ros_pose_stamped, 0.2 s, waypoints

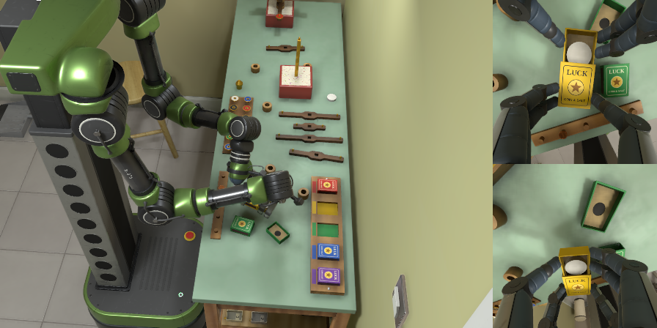R 479 -84 827, -23 11 -97, -42 -91 0, 38, tips 0 -28 145, 12 28 146, -12 28 146. L 406 -50 829, 18 -7 -98, -42 -91 -1, 43, tips 0 30 145, 12 -30 146, -12 -30 147. Base. Camera 477 -1094 2259, -4 63 -77, 100 7 0
right_pose: {position: {x: 0.4787, y: -0.0843, z: 0.8267}, orientation: {x: -0.968, y: 0.214, z: 0.124, w: 0.028}}
right_gripper: {position: 0.0384}
right_thumb: {thumb_x: 0.0000, thumb_y: -0.0277, thumb_z: 0.1453}
right_index: {index_x: 0.0115, index_y: 0.0278, index_z: 0.1463}
right_middle: {middle_x: -0.0115, middle_y: 0.0277, middle_z: 0.1460}
left_pose: {position: {x: 0.4061, y: -0.0505, z: 0.8294}, orientation: {x: 0.972, y: -0.215, z: 0.098, w: 0.015}}
left_gripper: {position: 0.0432}
left_thumb: {thumb_x: 0.0000, thumb_y: 0.0304, thumb_z: 0.1448}
left_index: {index_x: 0.0115, index_y: -0.0299, index_z: 0.1465}
left_middle: {middle_x: -0.0115, middle_y: -0.0298, middle_z: 0.1465}
base: {forward: 0.0000, left: 0.0000, turn_left: 0.000}

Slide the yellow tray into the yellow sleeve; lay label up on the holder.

right_pose: {position: {x: 0.4830, y: -0.0858, z: 0.8274}, orientation: {x: -0.968, y: 0.214, z: 0.125, w: 0.028}}
right_gripper: {position: 0.0237}
right_thumb: {thumb_x: 0.0000, thumb_y: -0.0182, thumb_z: 0.1429}
right_index: {index_x: 0.0115, index_y: 0.0196, index_z: 0.1447}
right_middle: {middle_x: -0.0115, middle_y: 0.0208, middle_z: 0.1445}
left_pose: {position: {x: 0.4054, y: -0.0508, z: 0.8279}, orientation: {x: 0.971, y: -0.213, z: 0.107, w: 0.015}}
left_gripper: {position: 0.0283}
left_thumb: {thumb_x: 0.0000, thumb_y: 0.0217, thumb_z: 0.1428}
left_index: {index_x: 0.0115, index_y: -0.0224, index_z: 0.1444}
left_middle: {middle_x: -0.0115, middle_y: -0.0211, middle_z: 0.1448}
